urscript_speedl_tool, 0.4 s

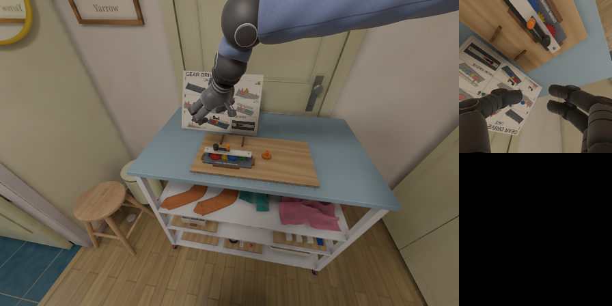R -73 320 585, -29 80 53, -82 8 -57, 42, tips 0 -33 159, 15 31 160, -15 31 160. Base. Camera 528, 0 66 75, 100 0 0

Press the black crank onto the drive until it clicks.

halt
